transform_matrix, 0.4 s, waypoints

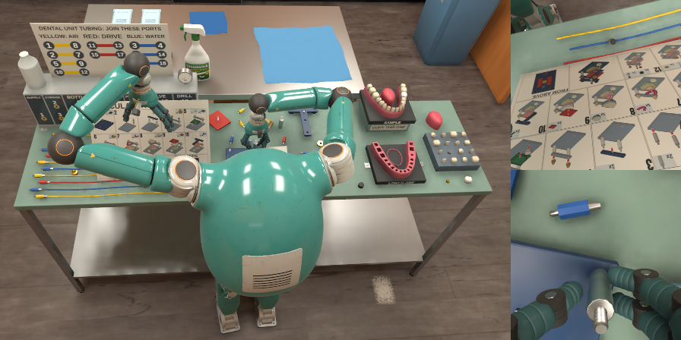R 354 -50 48, 0 0 -100, 12 -99 0, 19, tips 0 -19 145, 12 17 146, -12 17 147. L 290 328 306, -1 0 -100, 35 94 0, 126, tips 0 75 145, 12 -74 147, -12 -74 147. Base. Camera -715 210 1387, 57 -15 -81, -17 -98 6
right matrix: 0.992 0.123 -0.001 0.354 0.123 -0.992 0.003 -0.050 -0.001 -0.003 -1.000 0.048; gripper: 0.019; thumb: 0.000 -0.019 0.145; index: 0.012 0.017 0.146; middle: -0.012 0.017 0.147
left matrix: -0.938 0.347 -0.008 0.290 0.347 0.938 0.001 0.328 0.008 -0.002 -1.000 0.306; gripper: 0.126; thumb: 0.000 0.075 0.145; index: 0.012 -0.074 0.147; middle: -0.012 -0.074 0.147
base: 0.000 0.000 0.000

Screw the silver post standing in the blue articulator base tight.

right matrix: 0.528 0.849 -0.002 0.352 0.849 -0.528 0.000 -0.051 -0.001 -0.001 -1.000 0.048; middle: -0.012 0.017 0.146
